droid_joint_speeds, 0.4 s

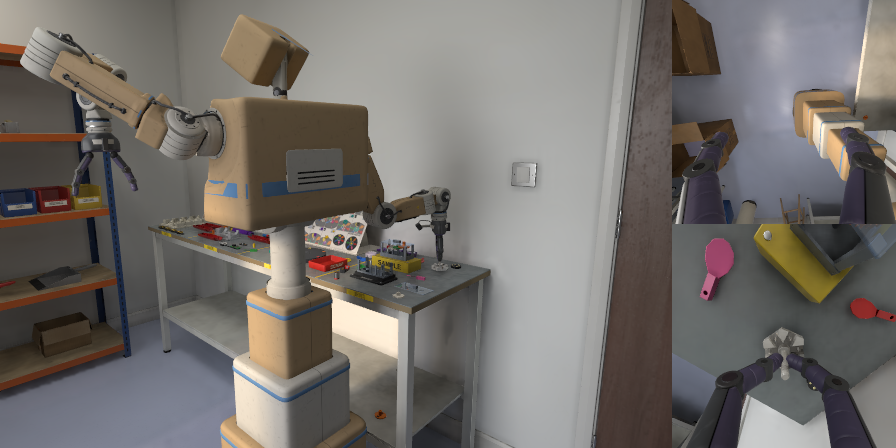R joints -4 18 107 87 -3 -101 -51, -81 -670 61, -2 -7 -100, 62 -78 4, 2, tips 0 -9 146, 0 10 147. L joints 142 47 -124 114 -84 33 -122, 335 350 380, 0 0 -100, 0 -100 0, 126, tips 0 75 146, 0 -74 147. Torso joints 626. Base. Camera -927 744 501, 69 -70 -19, -71 -70 -1

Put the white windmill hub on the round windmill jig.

[0.17, -0.35, -0.08, 1.04, 0.01, -0.01, 0.06, 1.00, 0.000, 0.000, 0.000, 0.000, 0.000, 0.000, 0.00, 0.00, 0.00, 0.00, 0.00, 0.00, 0.00, 0.00, 0.000, 0.000, 0.000, 0.000, 0.000, 0.000, 0.000, 0.000, 0.000, 0.000]
